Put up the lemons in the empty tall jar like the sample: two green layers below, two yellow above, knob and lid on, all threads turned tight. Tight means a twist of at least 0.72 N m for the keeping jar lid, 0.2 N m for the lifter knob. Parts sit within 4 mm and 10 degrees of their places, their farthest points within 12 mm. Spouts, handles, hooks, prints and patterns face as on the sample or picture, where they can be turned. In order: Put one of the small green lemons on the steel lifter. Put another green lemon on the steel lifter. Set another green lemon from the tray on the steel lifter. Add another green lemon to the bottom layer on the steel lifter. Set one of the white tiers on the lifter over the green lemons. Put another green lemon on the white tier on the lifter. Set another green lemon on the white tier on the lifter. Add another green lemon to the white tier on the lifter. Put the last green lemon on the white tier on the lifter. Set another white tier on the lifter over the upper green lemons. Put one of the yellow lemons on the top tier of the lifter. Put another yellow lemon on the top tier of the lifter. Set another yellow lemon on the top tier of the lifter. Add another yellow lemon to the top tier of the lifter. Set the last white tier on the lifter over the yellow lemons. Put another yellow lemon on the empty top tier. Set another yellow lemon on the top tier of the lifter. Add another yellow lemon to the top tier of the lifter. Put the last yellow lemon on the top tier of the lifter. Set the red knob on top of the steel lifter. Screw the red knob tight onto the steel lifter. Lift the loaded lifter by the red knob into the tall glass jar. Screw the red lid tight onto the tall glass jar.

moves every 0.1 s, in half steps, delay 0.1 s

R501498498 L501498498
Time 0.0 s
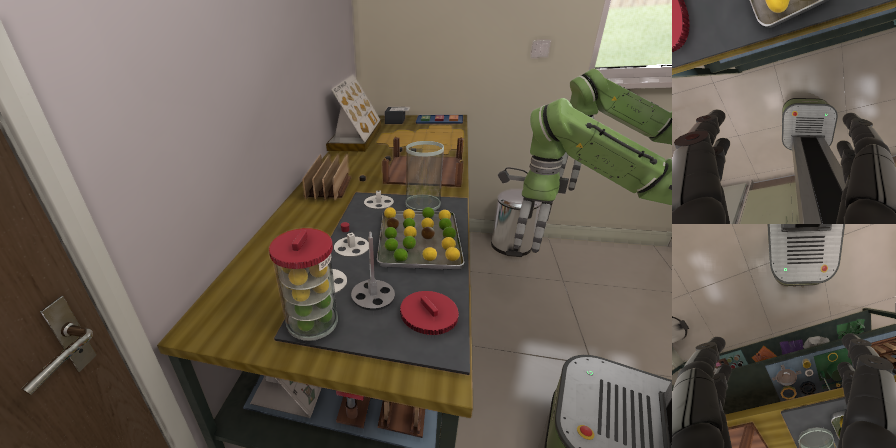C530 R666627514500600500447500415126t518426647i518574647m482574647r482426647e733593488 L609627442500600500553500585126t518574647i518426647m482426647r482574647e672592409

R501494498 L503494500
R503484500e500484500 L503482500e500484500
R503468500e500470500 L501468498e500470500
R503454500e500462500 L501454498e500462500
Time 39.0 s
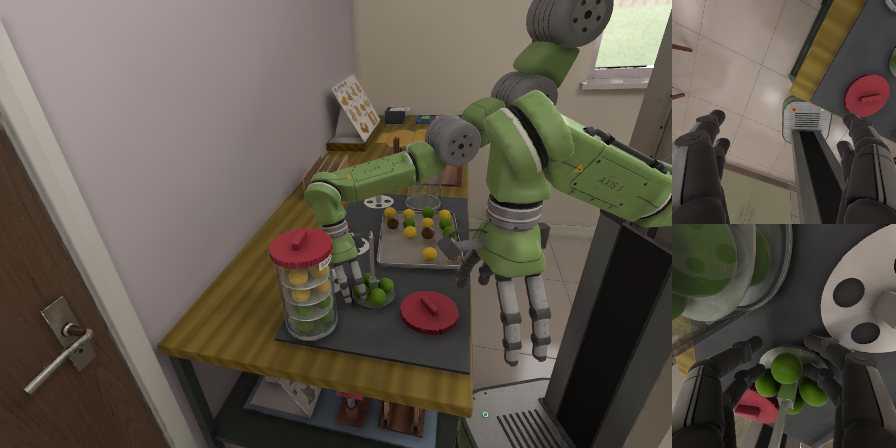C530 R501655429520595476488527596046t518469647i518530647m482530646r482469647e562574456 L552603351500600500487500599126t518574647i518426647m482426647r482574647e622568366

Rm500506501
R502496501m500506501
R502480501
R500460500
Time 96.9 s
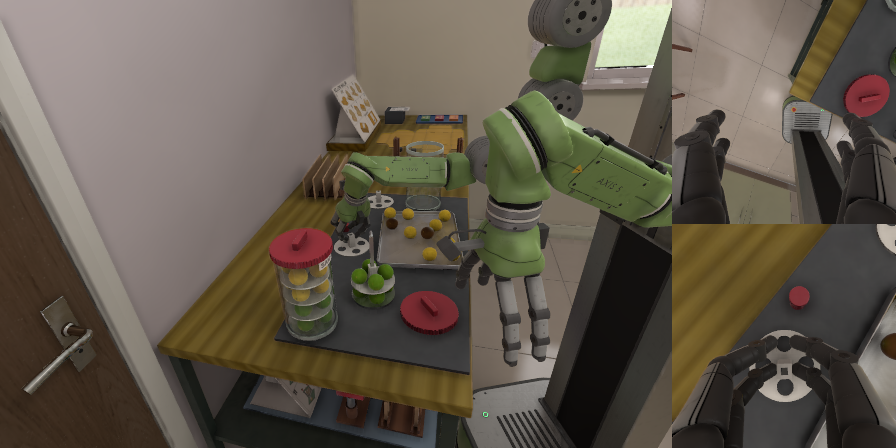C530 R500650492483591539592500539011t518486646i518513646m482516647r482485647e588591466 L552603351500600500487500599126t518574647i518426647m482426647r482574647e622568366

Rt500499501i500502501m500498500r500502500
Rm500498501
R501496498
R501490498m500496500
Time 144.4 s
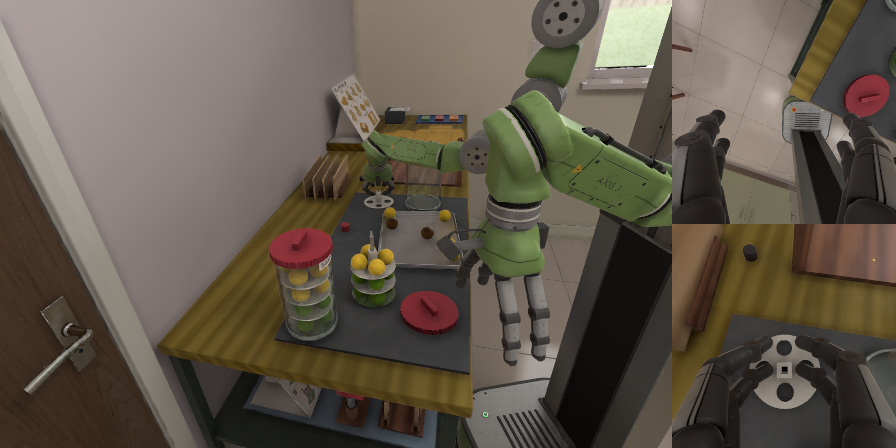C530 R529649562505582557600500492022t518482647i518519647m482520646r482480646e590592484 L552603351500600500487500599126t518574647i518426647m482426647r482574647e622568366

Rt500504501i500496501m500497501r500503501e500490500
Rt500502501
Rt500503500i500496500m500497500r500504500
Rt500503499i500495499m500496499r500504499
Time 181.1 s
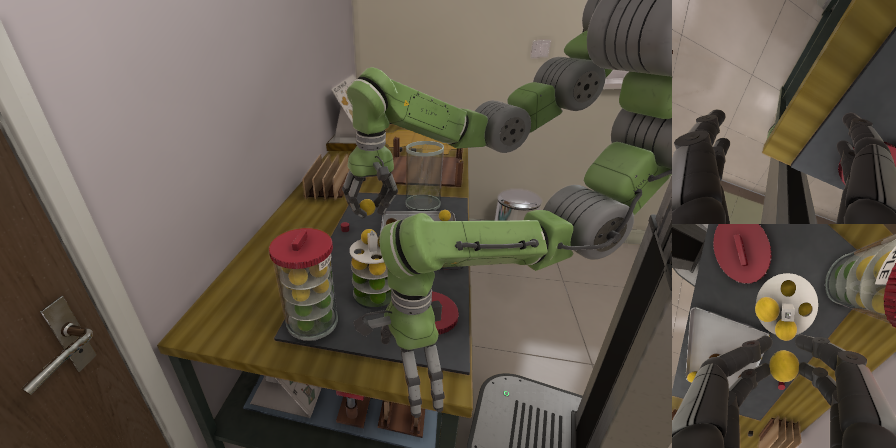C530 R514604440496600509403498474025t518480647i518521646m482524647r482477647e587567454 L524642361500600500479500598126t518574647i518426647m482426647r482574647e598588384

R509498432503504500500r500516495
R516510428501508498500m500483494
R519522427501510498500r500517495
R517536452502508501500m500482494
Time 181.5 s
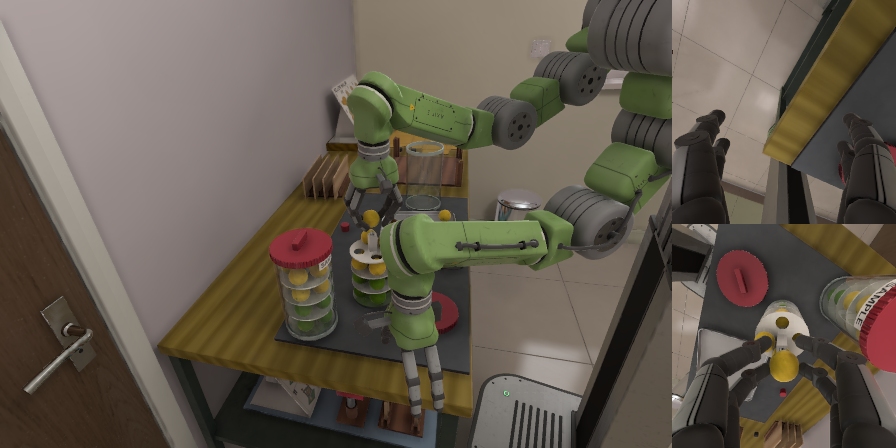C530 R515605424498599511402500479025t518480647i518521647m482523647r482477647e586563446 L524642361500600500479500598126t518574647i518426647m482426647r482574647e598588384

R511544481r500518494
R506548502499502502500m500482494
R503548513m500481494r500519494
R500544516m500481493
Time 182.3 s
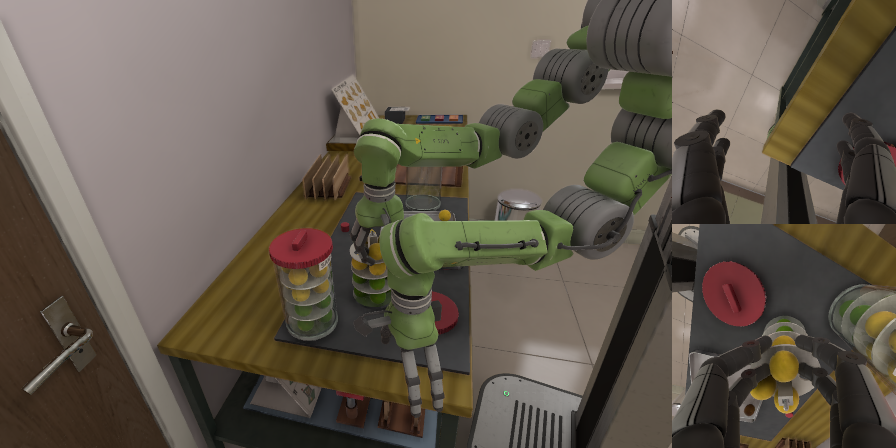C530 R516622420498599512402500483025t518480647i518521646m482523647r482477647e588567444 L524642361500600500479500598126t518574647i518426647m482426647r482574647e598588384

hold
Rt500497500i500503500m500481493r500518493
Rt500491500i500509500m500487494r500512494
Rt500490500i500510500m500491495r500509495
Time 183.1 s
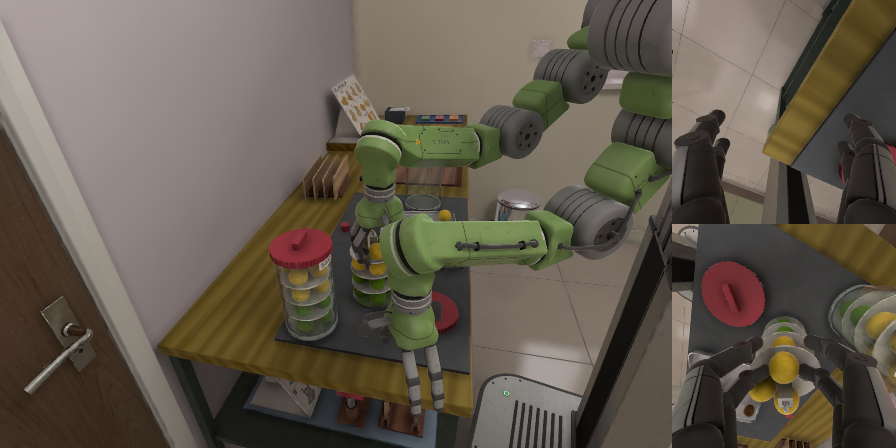C530 R517622420498599512402500483046t518469647i518531647m482524644r482476645e588568445 L524642361500600501479499598126t518574647i518426647m482426647r482574647e598588384

Rm500497499r500503499
Rm500498500r500501500
Rm500499500r500501500
Rm500501501r500499501
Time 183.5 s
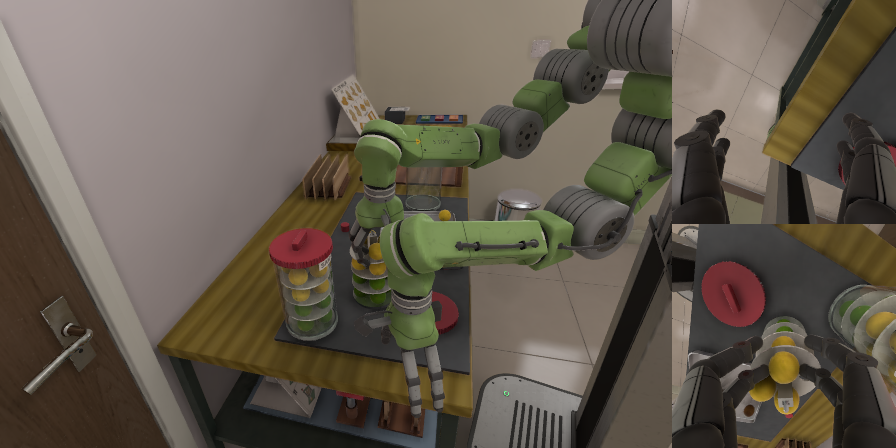C530 R517622420498599512402500483046t518469647i518531647m482525644r482475645e588568445 L524642361500600500479499598126t518574647i518426647m482426647r482574647e598588384

Rm500502501r500498501
Rm500503501r500498501
Rm500504501r500496501
Rm500504501r500496501
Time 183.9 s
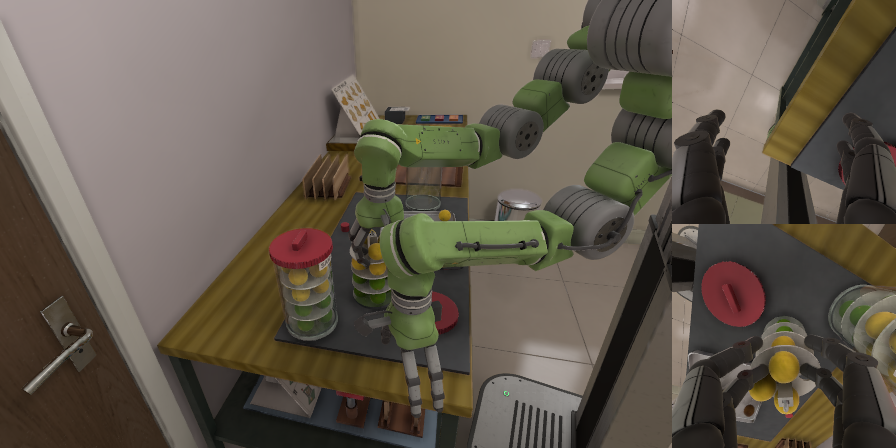C530 R516622420498599512402500483046t518469647i518531647m482527645r482473646e588568445 L524642361500600501479499598126t518574647i518426647m482426647r482574647e598588384

Rm500504501
Rr500498500
hold
R503494500
R504478495
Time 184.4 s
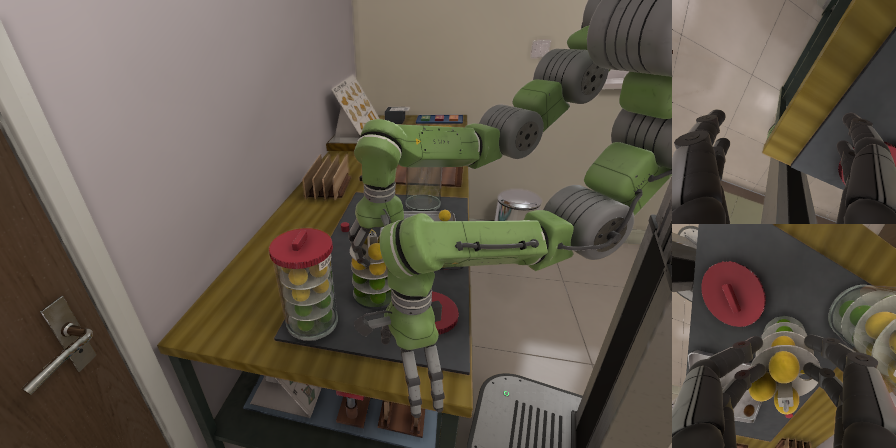C530 R517622420498599512402500483046t518469647i518531647m482531646r482469646e588568445 L524642361500600500479499598126t518574647i518426647m482426647r482574647e598588384

R506458489
R507446485
R506444489500498500500
R504454511499488502500
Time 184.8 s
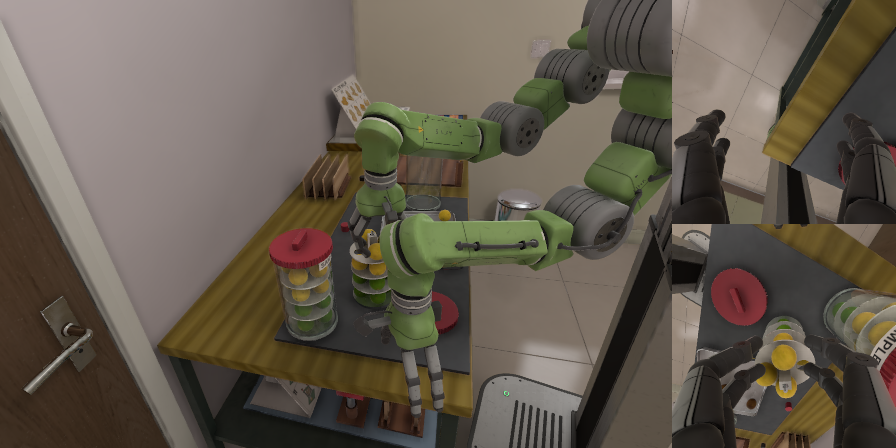C530 R517613418497599512402499482046t518469647i518531647m482531647r482469646e588566443 L524642361500600501479499598126t518574647i518426647m482426647r482574647e598588384

R505466538495476506500
R515476570494460511500
R526486594497446513500
R543502601501436511500
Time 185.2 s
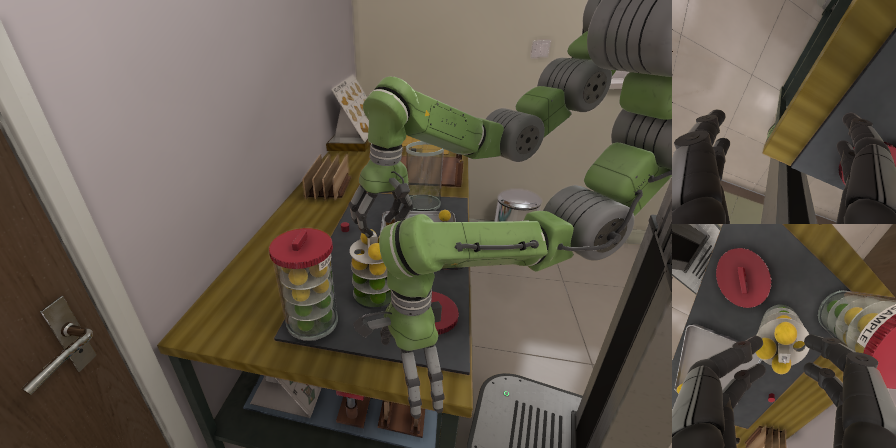C530 R518606428489599507409492460046t518469647i518531647m482531647r482469646e591571448 L524642361500600501479499598126t518574647i518426647m482426647r482574647e598588384

R560516600506430508500
R574528593510430503500
R580538588511432499500
R585544586511436496500
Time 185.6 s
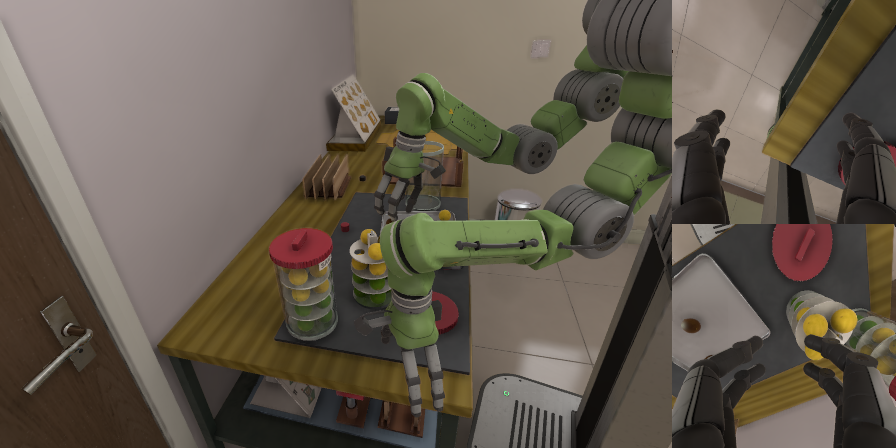C530 R531610449481598502441490420046t518469647i518531647m482531647r482469646e607584462 L524642361500600501479499598126t518574647i518426647m482426647r482574647e597588384

R586546584512438495500
R586548584512442492500
R585550586512446489500
R582550589510448488500
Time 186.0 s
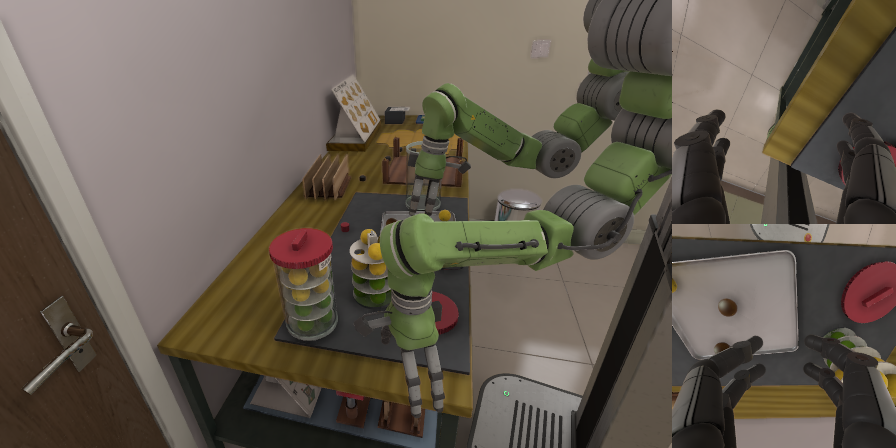C530 R550620467484599502482499402046t518469647i518531647m482531647r482469646e627592471 L524642361500600501479499598126t518574647i518426647m482426647r482574647e597588383

R578548591507450488500
R573548594506454489500
R570546597506458489500
R566544602505458488500
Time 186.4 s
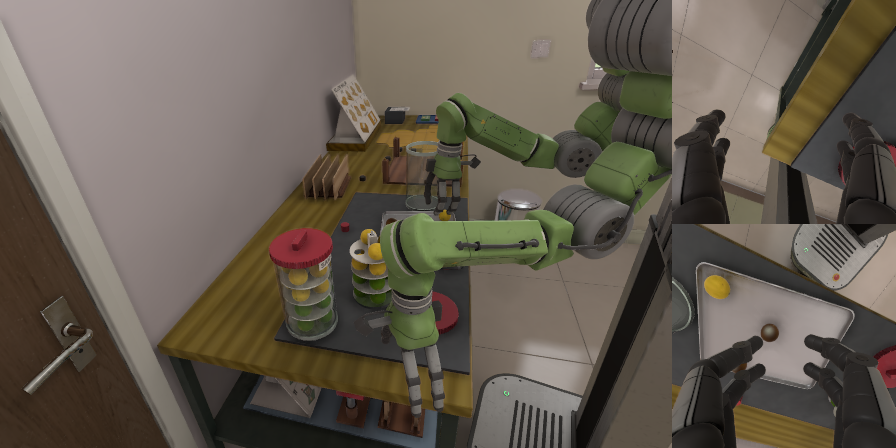C530 R566630487491600502519503402046t518469647i518531647m482531647r482469646e642594474 L524642361500600501479499598126t518574647i518426647m482426647r482574647e597588383

R559544604502460488500
R552542603501464490500
R546538598501468493500
R533532577499476494500
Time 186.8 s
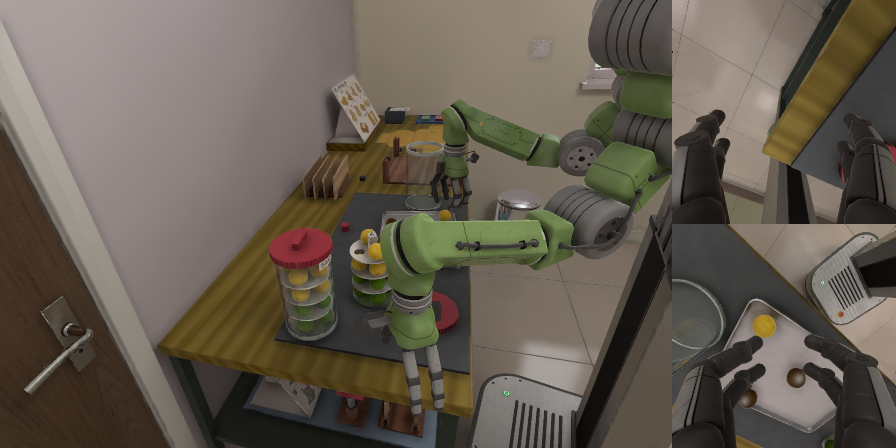C530 R578639509497600500547501411046t518469647i518531647m482531647r482469646e647594475 L524642361500600501479499598126t518574647i518426647m482426647r482574647e597588383

R519526552501484496500
R509514526503490497500
hold
hold
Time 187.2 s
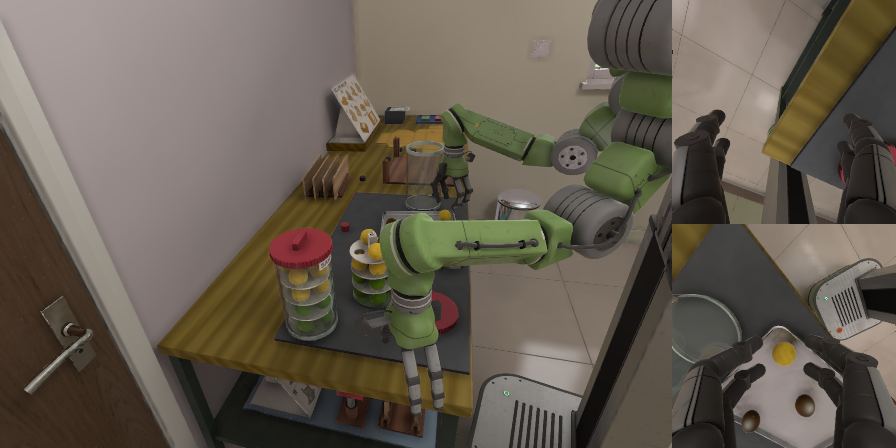C530 R582644519500600499556499417046t518469647i518531647m482531647r482469646e645594477 L524642361500600500479500598126t518574647i518426647m482426647r482574647e597588383

hold
hold
hold
R500500500
hold
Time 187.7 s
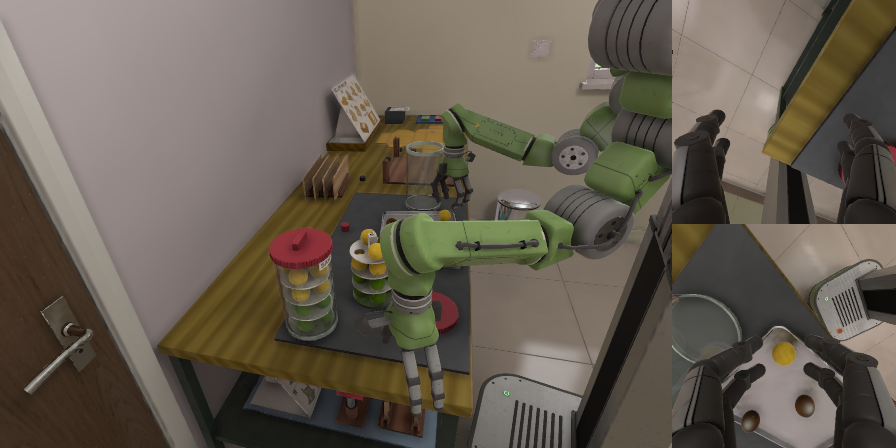C530 R582644519500600500556500417046t518469647i518531647m482531647r482469646e645594477 L524642361500600500479500598126t518574647i518426647m482426647r482574647e597588383

hold
hold
R501518498
R501538498
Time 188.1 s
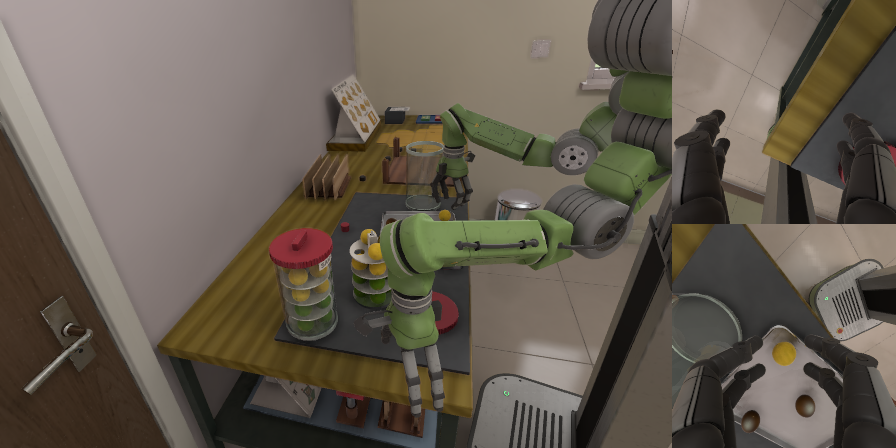C530 R582644519500600500556500417046t518469647i518531647m482531647r482469646e645594477 L524642361500600500479500598126t518574647i518426647m482426647r482574647e597588384

R503544500499502502500
R503538500
R503522500
hold
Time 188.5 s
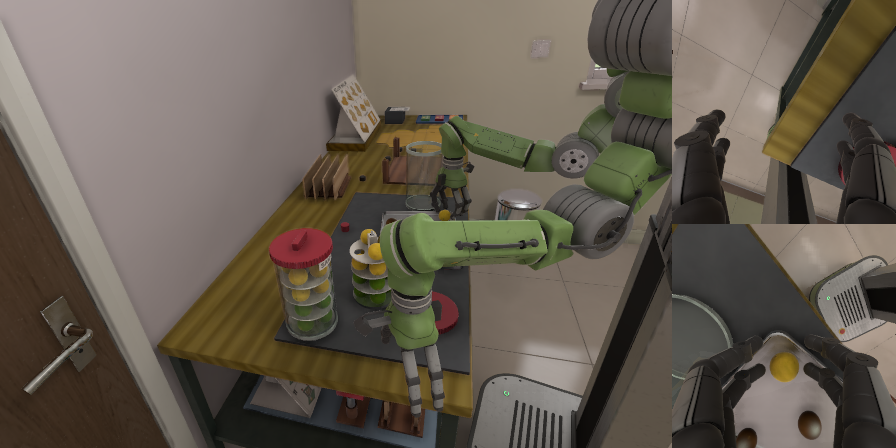C530 R582653519500600499555499417046t518469647i518531647m482531647r482469646e646596477 L524642361500600500479500598126t518574647i518426647m482426647r482574647e597588383

hold
hold
hold
Rt500506500i500494500m500495500r500505500
R500502500t500510500i500490500m500489500r500510500
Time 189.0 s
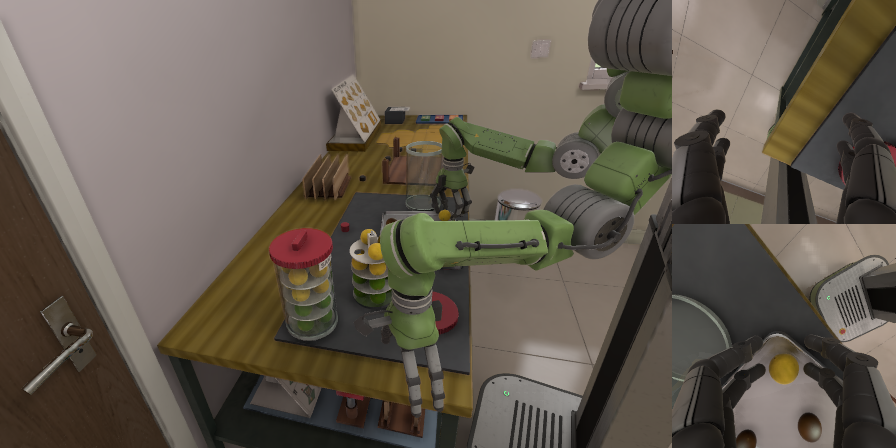C530 R582653519500600500555500417046t518469647i518531647m482531647r482469646e646597476 L524642361500600500479500598126t518574647i518426647m482426647r482574647e597588384

Rt500504499i500495499m500494499r500505499
R503500500t500501500i500499500m500499500r500501500
Rt500500501i500497500
Rt500504499i500495499m500494499r500506499
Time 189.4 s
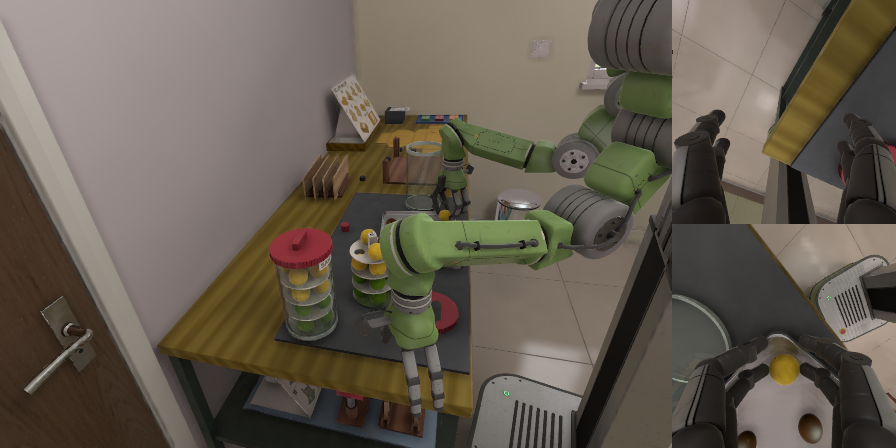C530 R582654519500600500555500417034t518475646i518525646m482526646r482474646e646597476 L524642361500600500479500598126t518574647i518426647m482426647r482574647e597588383

Rt500508498i500489497m500488497r500511497
Rr500511497
Rt500505498m500489497r500511497
Rt500502500
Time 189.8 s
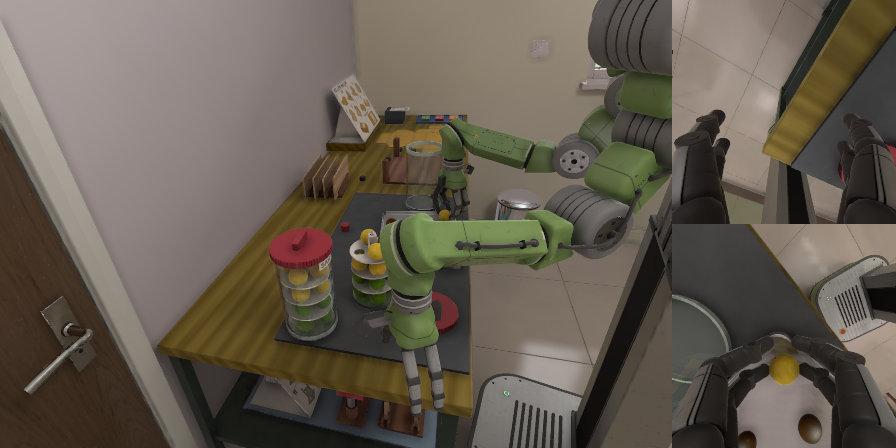C530 R582654519500600500555500417017t518482645i518515644m482524646r482475646e646597476 L524642361500600500479500598126t518574647i518426647m482426647r482574647e597588383

R503494500t500501500i500499500
R503488500
R501474498
R501458498
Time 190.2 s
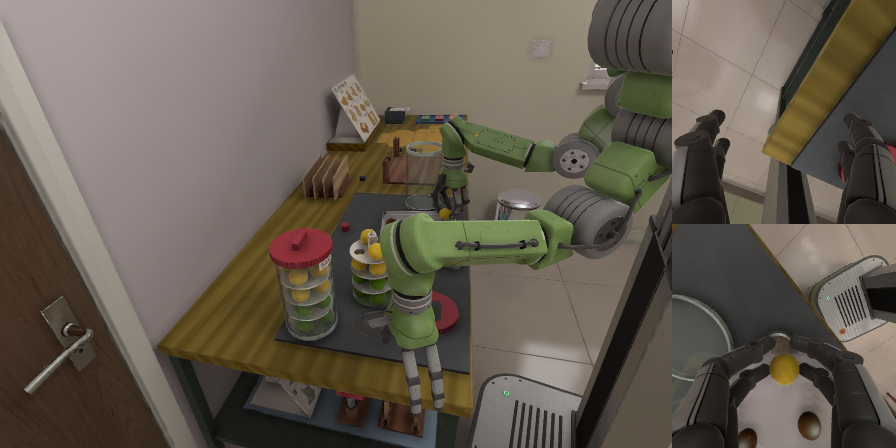C530 R582652519500600500555500417014t518484645i518514644m482524646r482476646e646597476 L524642361500600500479500598126t518574647i518426647m482426647r482574647e597588384

R501452498500498500500
R501456493502494501500
R495466472503484503500
R487474447503474505500
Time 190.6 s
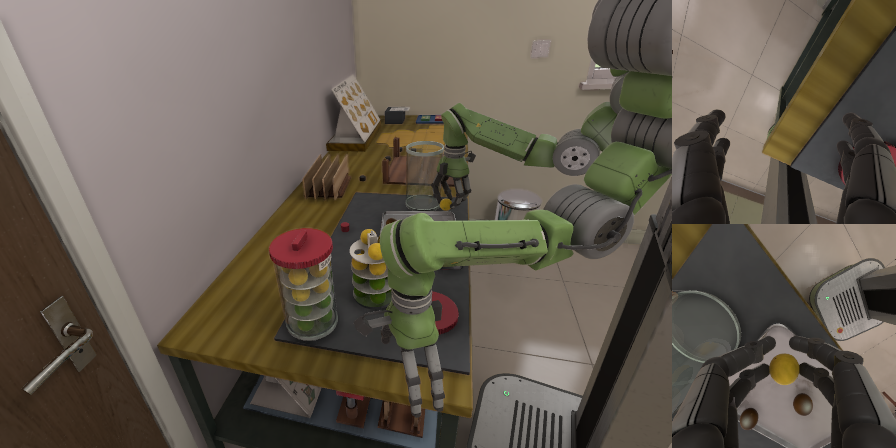C530 R581643517499600501558501419014t518484645i518514644m482524646r482476646e646595476 L524642361500600500479500598126t518574647i518426647m482426647r482574647e597588384

R477474418505460507500
R468472401506450508500
R459472396508442506500
R451470397508438506500
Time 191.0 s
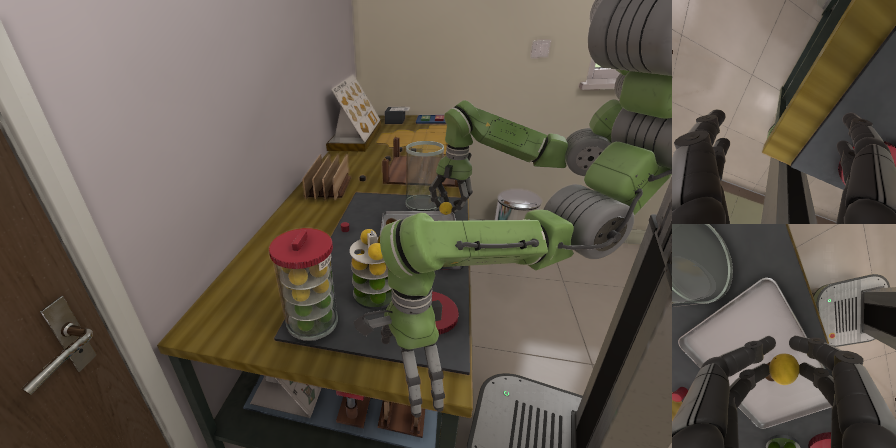C530 R575637499493600505581508442014t518484645i518514644m482524646r482476646e650594473 L524642361500600500479500598126t518574647i518426647m482426647r482574647e597588384

R443468400508434506500
R436466405509430505500
R431464414510428503500
R428462421510428501500
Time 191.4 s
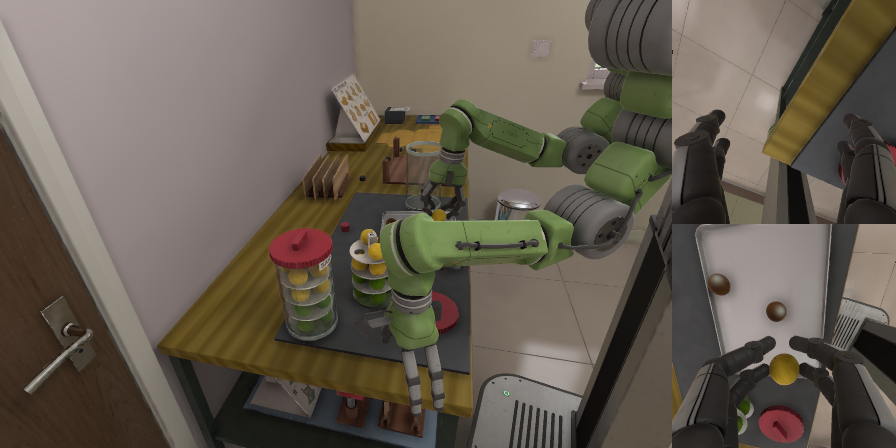C530 R562630478487599508599514490014t518484645i518514644m482524646r482476646e645592473 L524642361500600500479500598126t518574647i518426647m482426647r482574647e597588384

R423460430510426501500
R419458441508426499500
R417456449508428496500
R413454454508428496500
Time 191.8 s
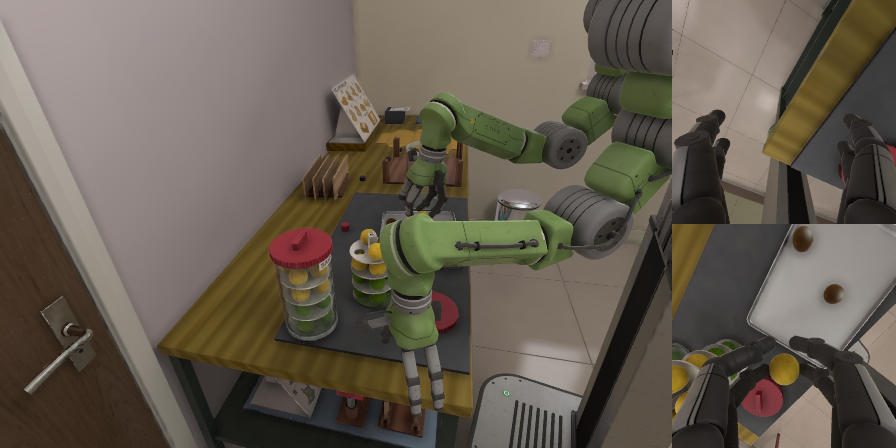C530 R544622463485599508589510544014t518484645i518514644m482524646r482476646e628586470 L524642361500600500479500598126t518574647i518426647m482426647r482574647e597588384

R411452457508426496500
R410450459507426495500
R408450457504426495500
R409452453502426494500
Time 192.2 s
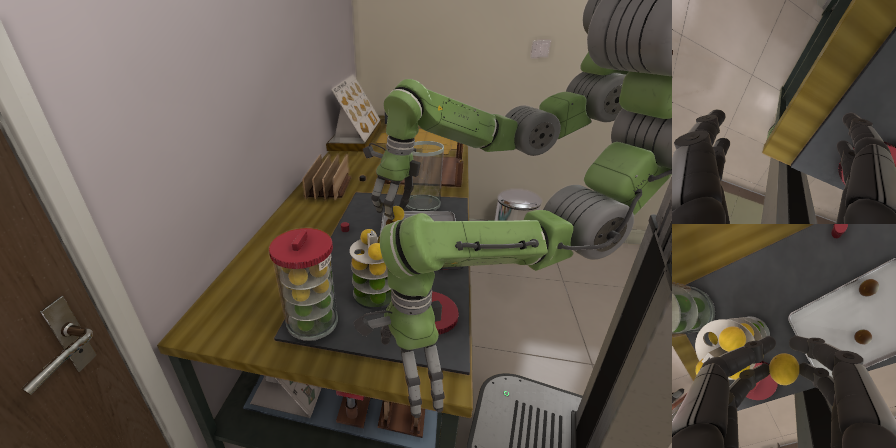C530 R524612453486599505553503585014t518484645i518514644m482524646r482476646e608574465 L524642361500600500479500598126t518574647i518426647m482426647r482574647e597588384

R414456441501428496500
R420464431500430497500
R438484428501440498500
R458506431500454500500
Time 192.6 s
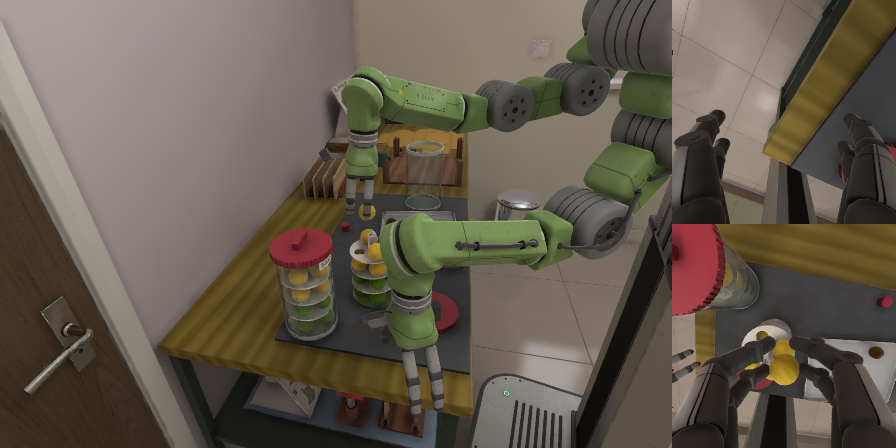C530 R506604439490599500502500600014t518484645i518514644m482524646r482476646e588557458 L524642361500600500479500598126t518574647i518426647m482426647r482574647e598588384

R480530455499470502500
R495544481497484503500
R504552498497494503500
R506550502
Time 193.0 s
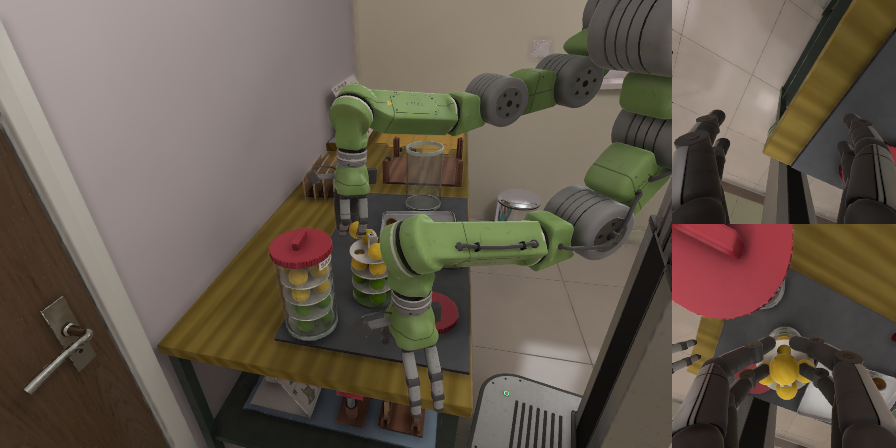C530 R502612430490600499482500598014t518484645i518514644m482524646r482476646e582553453 L524642361500600501479499598126t518574647i518426647m482426647r482574647e598588384

R507544504
R506536502
R504522501
hold
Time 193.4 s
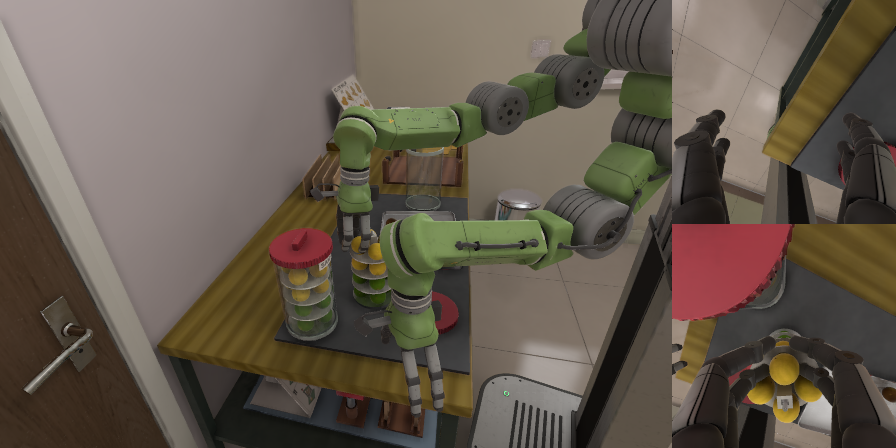C530 R502621430490599498482500598014t518484645i518514644m482524646r482476646e583557453 L524642361500600500479500598126t518574647i518426647m482426647r482574647e598588384

Rr500510498
hold
hold
hold
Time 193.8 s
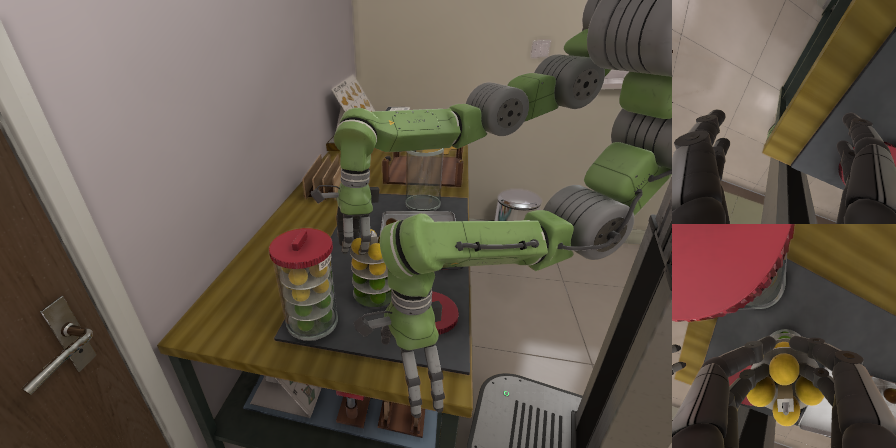C530 R502621430489599498482500598014t518484645i518514644m482524646r482476646e583558453 L524642361500600501479499598126t518574647i518426647m482426647r482574647e598588384

hold
Rt500497500i500504501m500494498r500506498
Rt500490502i500512503m500501500r500499500
Rt500486502i500516503m500506500r500494500
Ri500514502m500507501r500493501
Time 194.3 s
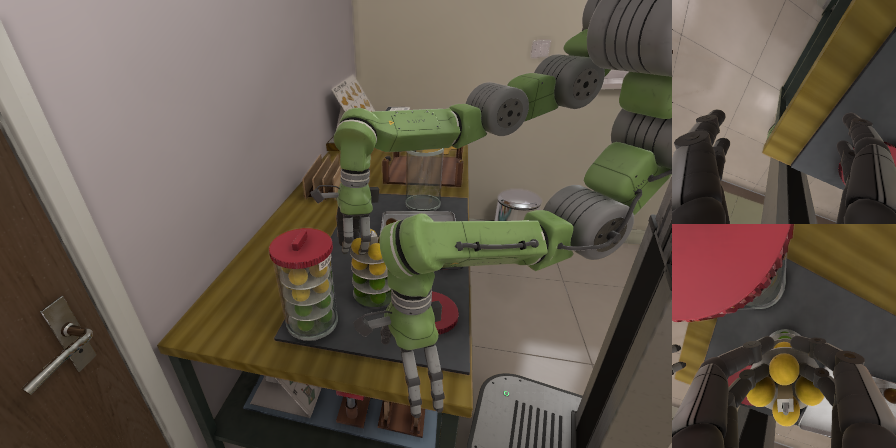C530 R502621430490599498482500598021t518481645i518517645m482525646r482475646e583558453 L524642361500600501479499598126t518574647i518426647m482426647r482574647e598588384

Rm500507500r500494500
R502496501m500503500r500497500
Rt500499500
R502496501
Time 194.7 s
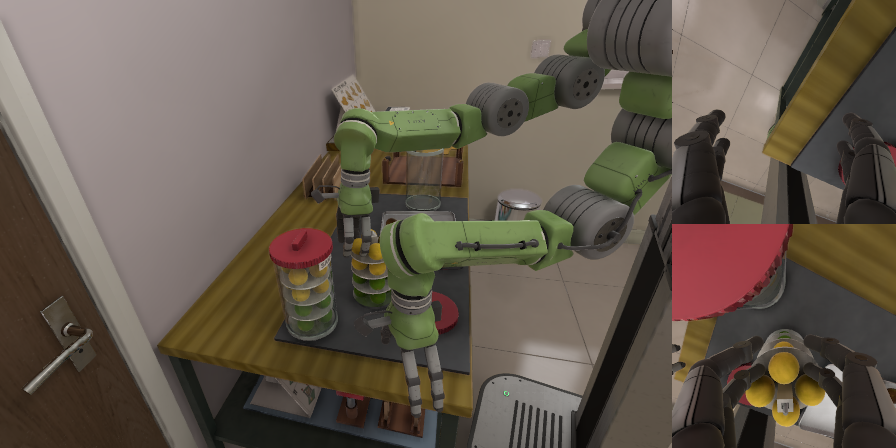C530 R502621430490599498482500598045t518470647i518530647m482532646r482468647e583558453 L524642361500600500479499598126t518574647i518426647m482426647r482574647e598588384

R502484501
R502470501
R502460501
R502456501
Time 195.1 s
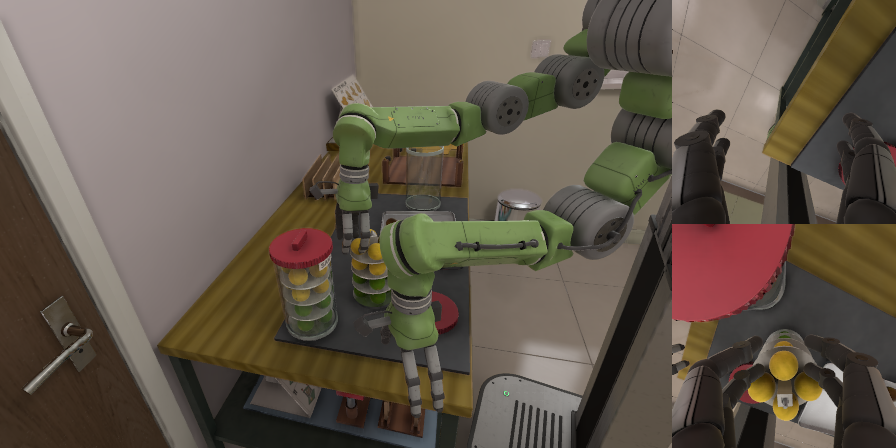C530 R502618430489599498482500598046t518469647i518531647m482532646r482468647e583557453 L524642361500600501479499598126t518574647i518426647m482426647r482574647e598588384

R500458500
R500468500
R503482500
hold
